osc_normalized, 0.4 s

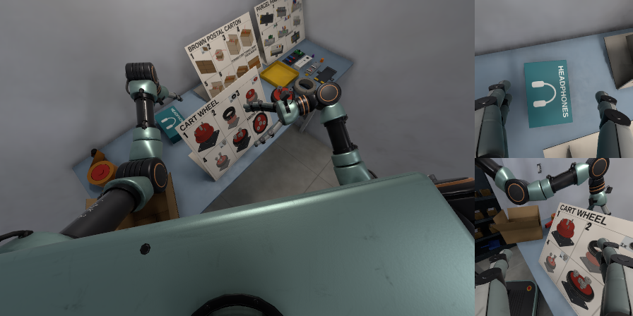R 446 -133 259, 0 94 -34, 100 0 0, 126, tips 0 -75 145, 12 74 147, -12 74 147. L 697 201 149, 36 7 -93, 33 -94 5, 126, tips 0 75 146, 12 -74 147, -12 -74 147. Base. Camera 120 -17 715, 42 -8 -90, -19 -98 0

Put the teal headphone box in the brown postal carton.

[-0.003, 0.008, 0.002, 0.000, 0.000, 0.000, -1.00, 0.000, 0.000, 0.000, 0.000, 0.000, 0.000, 0.000, 0.000, 0.000, -0.004, 0.007, 0.001, 0.000, 0.000, 0.000, -1.00, 0.000, 0.000, 0.000, 0.000, 0.000, 0.000, 0.000, 0.000, 0.000, -0.009, 0.007, 0.001]
